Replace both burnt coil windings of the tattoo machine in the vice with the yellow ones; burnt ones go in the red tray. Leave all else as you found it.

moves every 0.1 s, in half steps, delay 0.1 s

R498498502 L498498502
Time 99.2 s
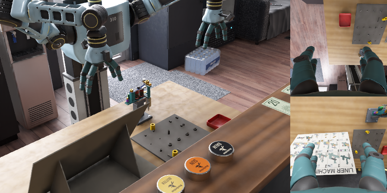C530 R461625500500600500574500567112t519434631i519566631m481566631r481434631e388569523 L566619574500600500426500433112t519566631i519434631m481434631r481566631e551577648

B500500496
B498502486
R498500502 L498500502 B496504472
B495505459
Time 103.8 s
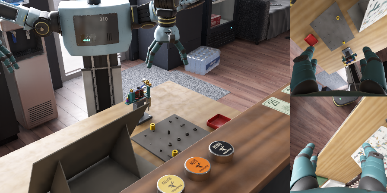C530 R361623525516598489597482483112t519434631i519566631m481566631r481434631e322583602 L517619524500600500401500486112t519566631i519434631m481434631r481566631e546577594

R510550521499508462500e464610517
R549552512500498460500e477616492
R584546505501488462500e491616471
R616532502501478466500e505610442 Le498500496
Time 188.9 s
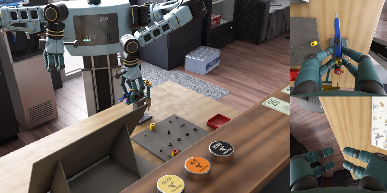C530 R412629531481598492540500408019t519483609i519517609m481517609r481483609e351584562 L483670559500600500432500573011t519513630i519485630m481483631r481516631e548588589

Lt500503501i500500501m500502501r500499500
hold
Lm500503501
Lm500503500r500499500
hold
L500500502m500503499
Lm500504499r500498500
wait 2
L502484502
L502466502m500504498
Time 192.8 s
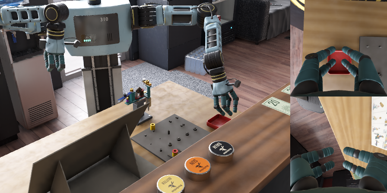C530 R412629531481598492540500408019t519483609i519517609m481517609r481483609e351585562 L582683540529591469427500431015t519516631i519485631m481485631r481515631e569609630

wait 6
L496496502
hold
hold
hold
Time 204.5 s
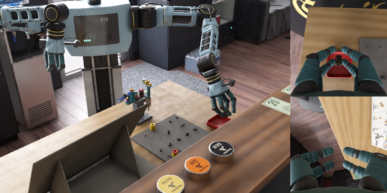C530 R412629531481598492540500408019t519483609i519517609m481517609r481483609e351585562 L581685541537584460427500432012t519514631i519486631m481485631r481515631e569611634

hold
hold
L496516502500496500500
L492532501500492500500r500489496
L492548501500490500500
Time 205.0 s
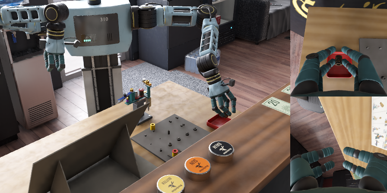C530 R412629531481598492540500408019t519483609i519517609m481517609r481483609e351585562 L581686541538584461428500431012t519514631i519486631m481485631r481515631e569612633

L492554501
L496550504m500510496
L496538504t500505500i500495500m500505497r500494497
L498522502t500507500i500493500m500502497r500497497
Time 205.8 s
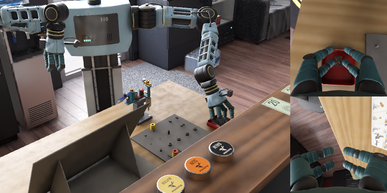C530 R412629531481598492540500408019t519483609i519517609m481517609r481483609e351585562 L580696541539584462430500428025t519521631i519479631m481484629r481516629e569613628

Lm500498500r500502500
Lm500497501r500503502
Lm500496502r500504503
Lr500504502
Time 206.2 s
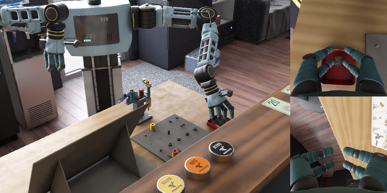C530 R412629531481598492540500408019t519483609i519517609m481517609r481483609e351585562 L580697541539584462430500428026t519521631i519479631m481480631r481521631e569613628

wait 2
L494478503
L488458505
L477434506
L463418509500502500500
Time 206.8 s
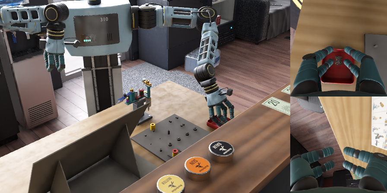C530 R412629531481598492540500408019t519483609i519517609m481517609r481483609e351585562 L580694541539584462430500428026t519521631i519479631m481479631r481522631e569613630

L441406513506514499500
L416400517512530499500
L392404521520550500500
L375414523526564500500
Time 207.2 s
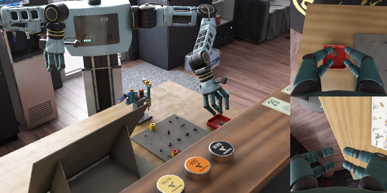C530 R412629531481598492540500408019t519483609i519517609m481517609r481483609e351585562 L570678543536585462424502435026t519521631i519479631m481479631r481522631e569611636

L365422524530572499500
L361426524532576499500
L361428526532578499500
L359430528532578501500
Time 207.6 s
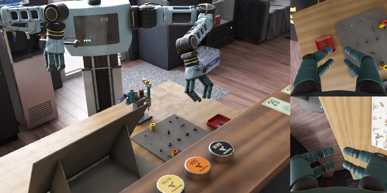C530 R412629531481598492540500408019t519483609i519517609m481517609r481483609e351585562 L549666547522591464406511469026t519521631i519479631m481479631r481522631e569609635

L359430530534578501500e494470435
L359430530534578501500e491458421
L359434532534578501500e484456408
L356440533532578501500e476450404
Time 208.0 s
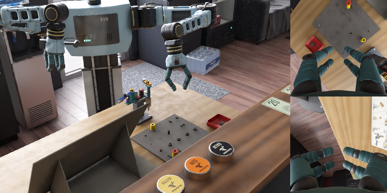C530 R412629531481598492540500408019t519483609i519517609m481517609r481483609e351585562 L526655551509596474402513513026t519521631i519479631m481479631r481522631e568604624

L352452537532578501500
L350468539532576501500
L352494543530574501500
L362520542528568500500
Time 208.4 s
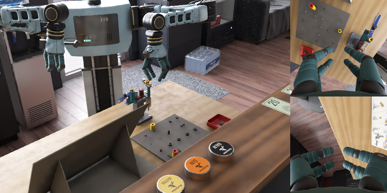C530 R412629531481598492540500408019t519483609i519517609m481517609r481483609e351585562 L506648556502599487414509550026t519521631i519479631m481479631r481522631e564598611

L399558533520548502500
L442584523
L480590518506510503500
L502580518e508530501
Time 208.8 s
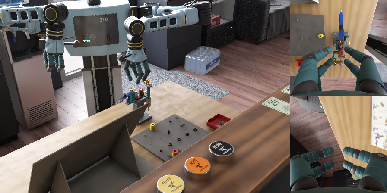C530 R412629531481598492540500408019t519483609i519517609m481517609r481483609e351585562 L488657562501600499432501574026t519521631i519479631m481479631r481522631e556599595

L509564515e508522505
L507550511t500494500i500506500m500505500r500495500e506516505
L501532506
L500518504m500505500
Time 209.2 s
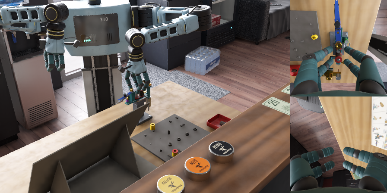C530 R412629531481598492540500408019t519483609i519517609m481517609r481483609e351585562 L489667563500600500433500574022t519519631i519481632m481480631r481520631e557602596

Lt500498499i500503499m500502499
L500502502t500498499i500503499m500503499r500498499
Lt500499500i500501500m500503500r500497500
Lm500504500r500496500
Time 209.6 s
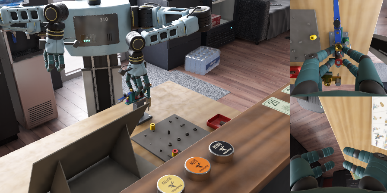C530 R412629531481598492540500408019t519483609i519517609m481517609r481483609e351585562 L489669564500600500433500574014t519515631i519485631m481482631r481518631e557602596

Lt500501500
Lr500495500
Lm500505499r500495499
hold
L500492502m500506499r500495499
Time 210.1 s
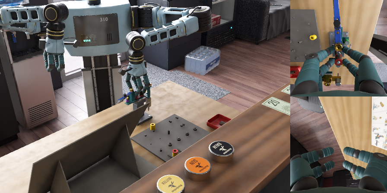C530 R412629531481598492540500408019t519483609i519517609m481517609r481483609e351585562 L489669564500600500433500574014t519515631i519485631m481483632r481517632e557602596

L500480502r500494498
L498466500m500506498
L492458497m500506498
L490446495m500507498r500494498
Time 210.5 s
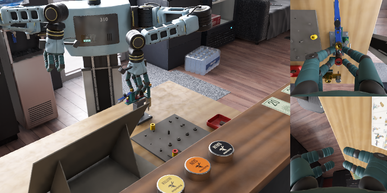C530 R412629531481598492540500408019t519483609i519517609m481517609r481483609e351585562 L489666563500600500433500574015t519515631i519485631m481483632r481517632e557601596

L489428493m500507497
L498418478500492500500r500493497
L514416451500476500500m500508497
L533442423500456500500r500492497e491478493
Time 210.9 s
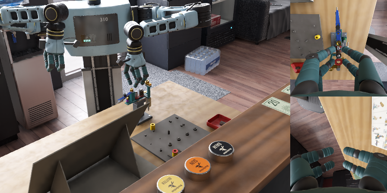C530 R412629531481598492540500408019t519483609i519517609m481517609r481483609e351585562 L488654561500600500431500573014t519515631i519485631m481484631r481517632e556597596

L549478400500436500500e491492489
L555528398500422500500e491508485
L554576412500414500500m500508497r500492497e493526483
L548610432498412498500r500491497e495538484
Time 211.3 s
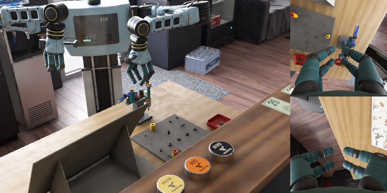C530 R412629531481598492540500408019t519483609i519517609m481517609r481483609e351585562 L494650548499600501414499550014t519515631i519485631m481484631r481517631e555596594

L543630448498410498500m500509497e494546481
L536634459498414498500e492546481
L531634469498426498500r500491497
L522618478496444498500
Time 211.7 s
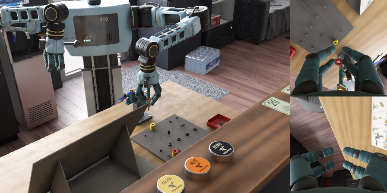C530 R412629531481598492540500408019t519483609i519517609m481517609r481483609e351585562 L501669537500600501400500504014t519515631i519485631m481484631r481516631e554602591

L515594489r500490497
L506564497m500510497
hold
Lr500490496
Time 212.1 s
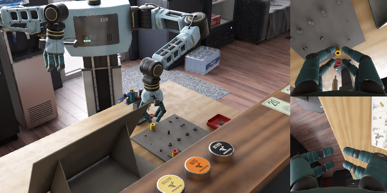C530 R412629531481598492540500408019t519483609i519517609m481517609r481483609e351585562 L504686534500600501402500480014t519515631i519485631m481484631r481516631e552609589

hold
Lm500511496r500489496
hold
hold
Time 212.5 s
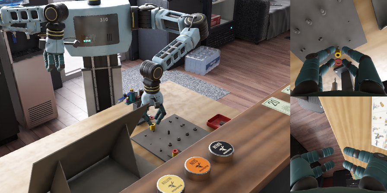C530 R412629531481598492540500408019t519483609i519517609m481517609r481483609e351585562 L504687534500600500402500480014t519515631i519485631m481484632r481516631e552609589

hold
hold
Lr500489496
L500500502m500512495
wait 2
Lm500512495r500488496
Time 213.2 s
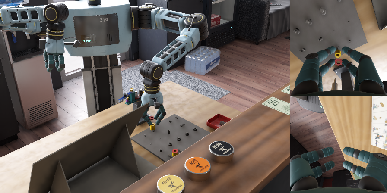C530 R412629531481598492540500408019t519483609i519517609m481517609r481483609e351585562 L504687534500600500402500480014t519515631i519485631m481484631r481516631e552609589

hold
hold
Lm500513496
hold
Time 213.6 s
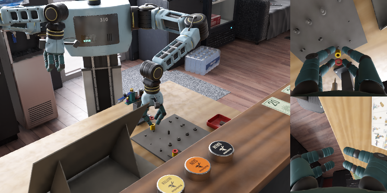C530 R412629531481598492540500408019t519483609i519517609m481517609r481483609e351585562 L504687534500600500402500480014t519515631i519485631m481484631r481516631e552609589

Lr500487496
hold
Lr500486495
Lm500513495
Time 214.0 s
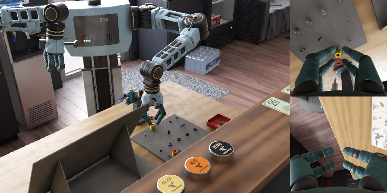C530 R412629531481598492540500408019t519483609i519517609m481517609r481483609e351585562 L504687534500600500402500480014t519515631i519485631m481484631r481516632e552609589

hold
L500502502
L502512502
L502522500
L504530500r500485494
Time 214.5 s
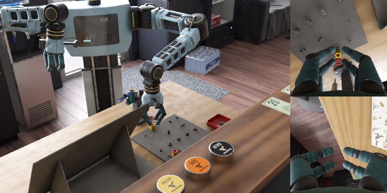C530 R412629531481598492540500408019t519483609i519517609m481517609r481483609e351585562 L504688534500600500402500480014t519515631i519485631m481484631r481516632e552610589

L504532500m500514495
L502530502
L500524502t500506501i500493500m500507496r500492495
Lt500506500m500506495r500493495
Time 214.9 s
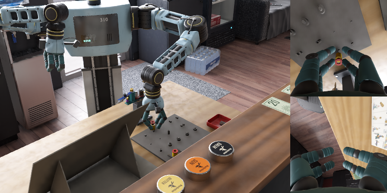C530 R412629531481598492540500408019t519483609i519517609m481517609r481483609e351585562 L505693534500600500402500480014t519515631i519485631m481484631r481516631e552611588

Lm500505495r500494495
Lt500502500m500505497r500495497
L500500502m500504497r500496497
Lm500503498r500497498
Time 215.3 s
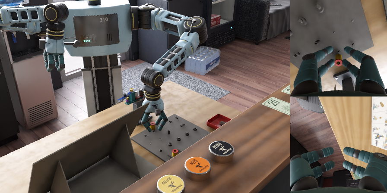C530 R412629531481598492540500408019t519483609i519517609m481517609r481483609e351585562 L505695534500600500402500480027t519521631i519478632m481483629r481516629e551612588

Lm500502499r500498499
Lm500501500r500499500
Lr500500501
Lm500500501r500500501
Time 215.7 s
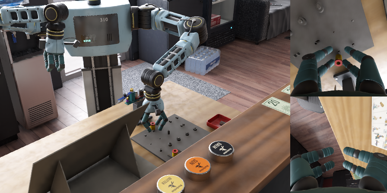C530 R412629531481598492540500408019t519483609i519517609m481517609r481483609e351585562 L505695534500600500402500480027t519521631i519478632m481482629r481517629e551612588

Lm500500501r500501501
Lm500499502r500501501
Lm500498501r500502501
Lm500497501r500503501
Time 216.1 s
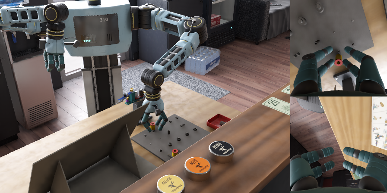C530 R412629531481598492540500408019t519483609i519517609m481517609r481483609e351585562 L505695534500600500402500480027t519521631i519478632m481481630r481519630e551612588

L500486502
L500470502
L498444504
L497422506
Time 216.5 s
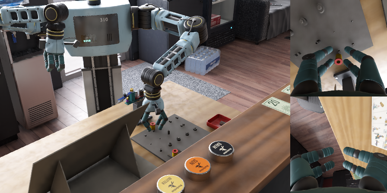C530 R412629531481598492540500408019t519483609i519517609m481517609r481483609e351585562 L505692534500600500402500480027t519521631i519478632m481479631r481521631e552611589

L491400513500520500500
L480386522502550500500
L469378533502580500500e507452513
L462376543502600500500e503452510
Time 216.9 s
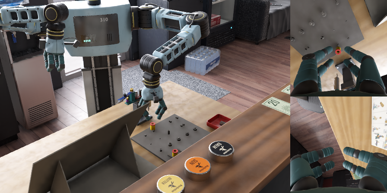C530 R412629531481598492540500408019t519483609i519517609m481517609r481483609e351585562 L503677536500600499400500494027t519521631i519478632m481479631r481521631e554604592

L459378551502610500500e501452510
L459380557502614500500e499456510
L456394570502602500500
L450412590502582500500
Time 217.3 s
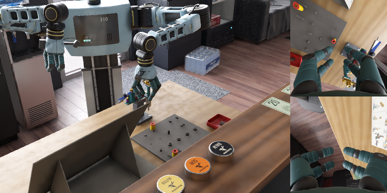C530 R412629531481598492540500408019t519483609i519517609m481517609r481483609e351585562 L497657543500600499414500551027t519521631i519478632m481479631r481521631e555597594

L449460600502554498500
L453514600
L467560577
L482584549
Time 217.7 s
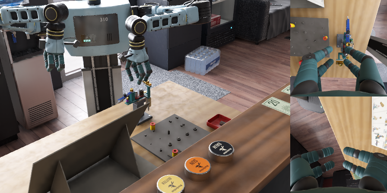C530 R412629531481598492540500408019t519483609i519517609m481517609r481483609e351585562 L490650556500600499432501573027t519521631i519478632m481479631r481521631e555595596

L498582528
L508570519502502502500e509524507
L511556515
L507550511t500497500i500503500m500502500r500498500
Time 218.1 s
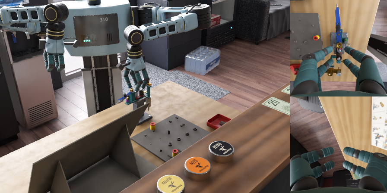C530 R412629531481598492540500408019t519483609i519517609m481517609r481483609e351585562 L488664563500600500433500574027t519521631i519478632m481479631r481521631e557601596

L503538506t500495500i500506500m500505500r500495500
Lt500495500
L500510502t500498500i500502500m500502500r500498500
Lt500497499i500504498m500503499r500497499
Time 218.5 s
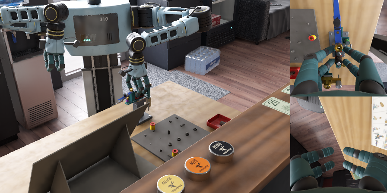C530 R412629531481598492540500408019t519483609i519517609m481517609r481483609e351584562 L489670564500600500433500575018t519517631i519483632m481483631r481518631e557603596

Lt500498499
Lt500497499i500504499m500504499r500496499
hold
Lt500499500
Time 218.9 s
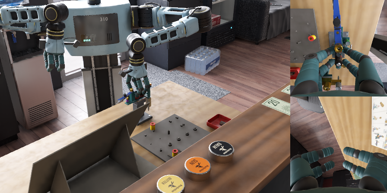C530 R412629531481598492540500408019t519483609i519517609m481517609r481483609e351584562 L489671564500600500433500575011t519514630i519486630m481483631r481517631e557603596

Lm500503499
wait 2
L500480502
L500462502r500497499
L498448502
L496444500
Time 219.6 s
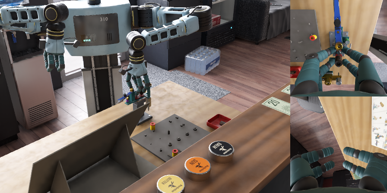C530 R412629531481598492540500408019t519483609i519517609m481517609r481483609e351584562 L489667564500600500433500575011t519514630i519486630m481483631r481517631e557602596

L492440497
L493434493500498500500t500501500i500498500m500501500r500498500
L511424487498490500500t500501501i500498501
L525426486496484500500m500502501
